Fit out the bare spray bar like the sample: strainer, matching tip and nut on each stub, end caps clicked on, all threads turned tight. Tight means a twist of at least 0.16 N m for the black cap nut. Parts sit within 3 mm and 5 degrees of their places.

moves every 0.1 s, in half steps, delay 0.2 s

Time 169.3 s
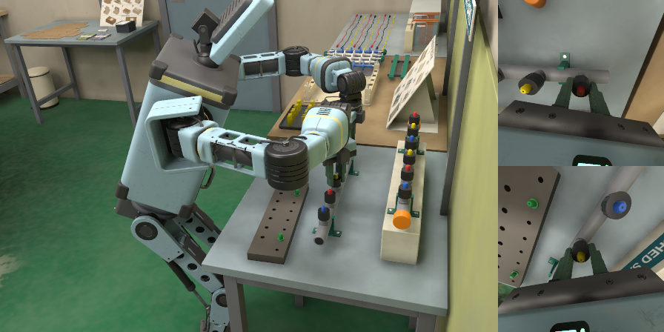C530 R551691552501600500590499544029e512635485 L573691612500600499551500586030e536638679

hold
hold
L500496500
L500472500
R500496500 L496448504
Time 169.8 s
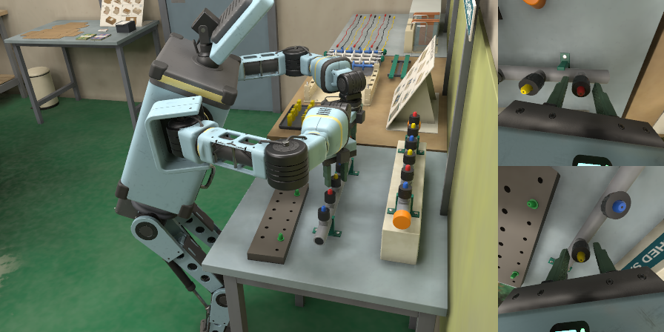C530 R551691552501600500590499544045e512635485 L573691612500600499551500586046e536638679

R500476500 L476446522504504502500e494464522
R498452504500498500500 L455456545508508504518
R492440522498482504500 L439478563510512506500
R483444542494462510518 L429500571512514510500
R475470566490442516500 L423514575514516512500
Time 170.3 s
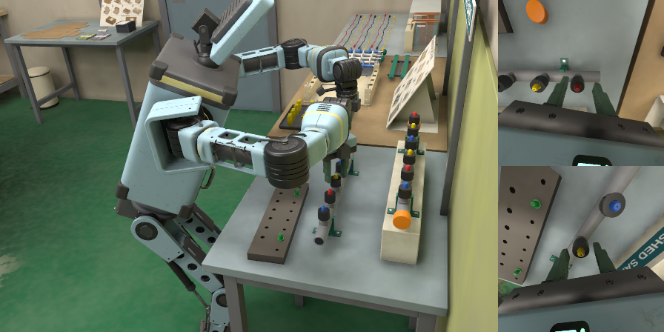C530 R551684552501600500589500546045e513631487 L566680618499600503555498584055e534631688

R467502580490428520500 L423520575514518512500e479504558
R463522586492418526500 L425524577516518514500e477502556
R463530584496412530500 L423524575516518514500
R465536580500410534500e539504600 L425526573516518516500e477496546
R465542578502408536500e533506602 L425528573516518516500e473488546
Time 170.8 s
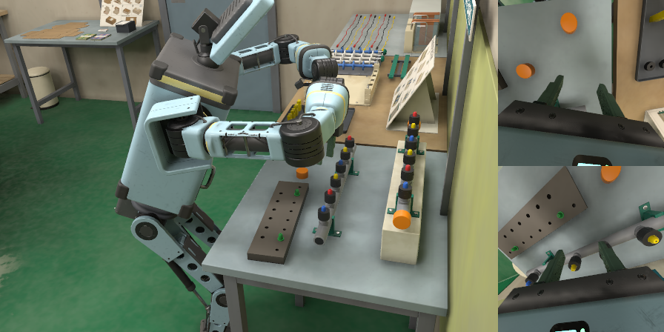C530 R543681572486598487543518589063e527631509 L545684638490598517568494573064e528632704

R467546576506412538500e525512602 L425528573514518516500e473498544
R467552572508420540500e517524600 L427530573514518516500e473512546
R473550564510432534500e511524590 L429534571512516516500e471514542
R477550554510444530500e505522578 L429536569512514516500e468500540
R482544538508462522500 L433536563510512514500e470502536
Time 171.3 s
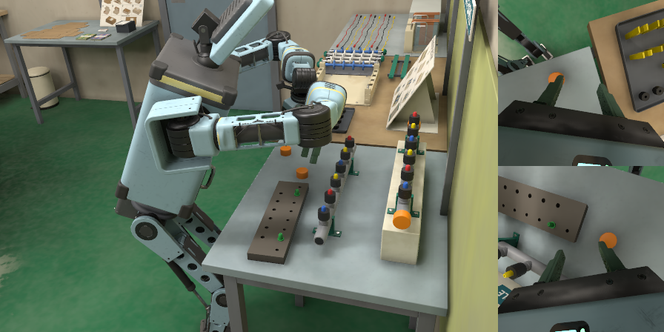C530 R533694593468590472459513590063e533635536 L525692658482593533580495559064e520633717

R488532526506476514500 L441534555508510512500e472512532
R494518512 L455532543506508508500
R500506504502496502500 L470526530504504506500
L484514514502502504500
R500500500
